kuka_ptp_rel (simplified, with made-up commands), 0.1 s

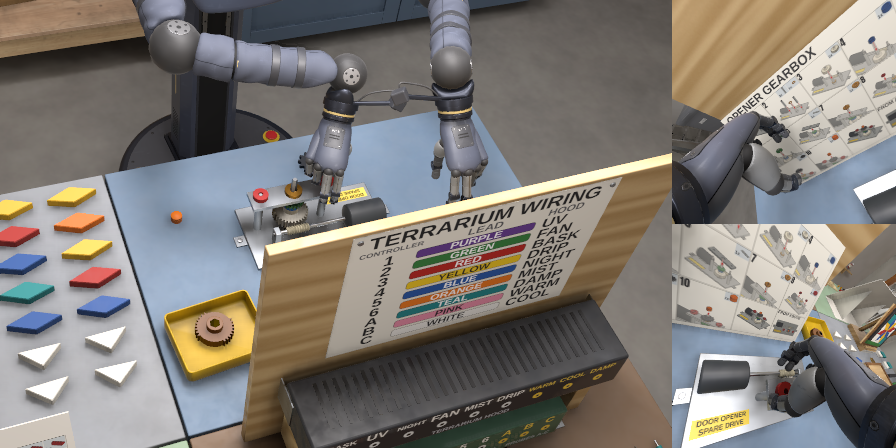R joints 93 11 -97 81 58 -94 106, 617 -38 113, 0 0 -100, 81 -58 0, 44, tips 14 15 125, 24 74 125, 6 74 125, -10 40 64, -22 39 59. L joints 94 11 -75 43 64 -70 28, 768 102 223, 0 0 -100, -100 7 0, 59, tips 15 -10 124, 24 -83 126, 7 -83 125, -10 -40 66, -21 -39 59. Torso joints 624. Camera 1674 -745 1571, -52 36 -78, 43 89 13

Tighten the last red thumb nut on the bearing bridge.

R: PTP_REL {A1 -0.03, A2 1.26, A3 0.11, A4 -0.30, A5 -0.26, A6 0.82, A7 -1.30}
R: GRIP(40.0)
R: SET_ring({ring_x 0.0, ring_y -0.1, ring_z 1.5})
L: PTP_REL {A1 0.04, A2 0.04, A3 -0.04, A4 0.26, A5 -0.07, A6 -0.11, A7 0.21}
L: GRIP(58.6)
